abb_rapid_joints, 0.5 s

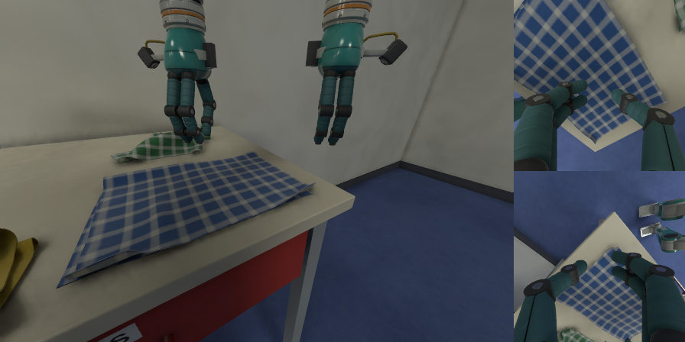R joints 119 59 -92 102 -77 77 78, 497 -121 905, 0 1 -100, -98 20 0, 32, tips 0 -25 145, 12 24 146, -12 24 146. L joints 119 55 -91 97 -78 78 54, 511 106 904, 0 1 -100, 98 -21 0, 32, tips 0 25 145, 12 -24 147, -12 -24 146. Torso joints 414. Base. Head 0 26. Camera 192 0 976, 90 0 -44, 0 -100 0
T_ROB_R: MoveAbsJ [119.2,58.6,-92.0,102.2,-77.4,76.5,78.2], vmax, fine, tool0;
T_ROB_R: g_MoveTo 31.9;
T_ROB_R: Set_thumb [0.0,-25.1,145.2];
T_ROB_R: Set_index [11.5,23.8,146.2];
T_ROB_R: Set_middle [-11.5,24.0,146.2];
T_ROB_L: MoveAbsJ [118.6,54.7,-90.9,97.5,-77.9,78.2,54.2], vmax, fine, tool0;
T_ROB_L: g_MoveTo 31.9;
T_ROB_L: Set_thumb [0.0,25.1,145.5];
T_ROB_L: Set_index [11.5,-23.7,146.6];
T_ROB_L: Set_middle [-11.5,-24.0,146.5];
Set_torso [414.3];
Set_base [0.0,0.0,0.0];
Set_head [0.0,25.8];

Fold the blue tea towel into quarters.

T_ROB_R: MoveAbsJ [118.2,57.1,-92.6,101.8,-76.9,74.5,94.1], vmax, fine, tool0;
T_ROB_R: g_MoveTo 32.5;
T_ROB_R: Set_thumb [0.0,-25.2,145.2];
T_ROB_R: Set_index [11.5,23.9,146.1];
T_ROB_R: Set_middle [-11.5,23.6,145.9];
T_ROB_L: MoveAbsJ [117.3,44.2,-90.3,81.7,-78.1,81.3,34.0], vmax, fine, tool0;
T_ROB_L: g_MoveTo 32.1;
T_ROB_L: Set_thumb [0.0,25.6,145.8];
T_ROB_L: Set_index [11.5,-23.8,146.6];
T_ROB_L: Set_middle [-11.5,-24.3,146.6];
Set_base [0.1,0.2,-0.1];
